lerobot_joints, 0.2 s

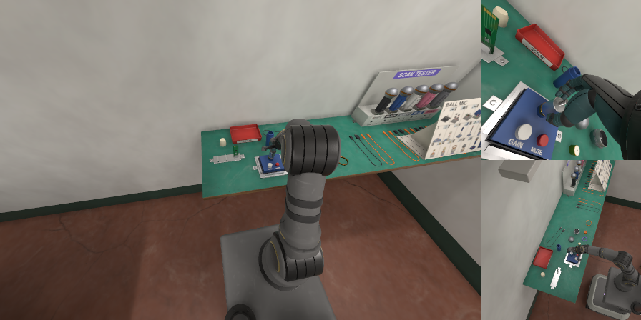R joints 1 21 -17 115 49 11 -50, 514 -112 869, 0 0 -100, 98 -20 0, 35, tips 12 15 104, 20 63 105, 6 63 105. Torso joints 503. Base. Camera 14 144 1470, 62 -12 -78, -18 -98 0
{"j1.pos": 1.1, "j2.pos": 21.4, "j3.pos": -17.1, "j4.pos": 115.4, "j5.pos": 49.0, "j6.pos": 10.8, "j7.pos": -49.6, "grip.pos": 44, "thumb_x.pos": 12.4, "thumb_y.pos": 15.1, "thumb_z.pos": 104.4, "index_x.pos": 19.8, "index_y.pos": 62.7, "index_z.pos": 105.2, "middle_x.pos": 5.7, "middle_y.pos": 63.4, "middle_z.pos": 105.2, "t1.pos": 503.0, "forward.pos": 0.0, "left.pos": 0.0, "turn_left.pos": 0.0}

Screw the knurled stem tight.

{"j1.pos": 19.4, "j2.pos": 23.0, "j3.pos": -2.6, "j4.pos": 111.5, "j5.pos": 57.1, "j6.pos": 22.0, "j7.pos": -79.3, "grip.pos": 44, "thumb_x.pos": 12.4, "thumb_y.pos": 15.2, "thumb_z.pos": 104.4, "index_x.pos": 19.8, "index_y.pos": 62.0, "index_z.pos": 105.1, "middle_x.pos": 5.7, "middle_y.pos": 64.0, "middle_z.pos": 105.1, "t1.pos": 503.2, "forward.pos": 0.0, "left.pos": -0.1, "turn_left.pos": 0.0}
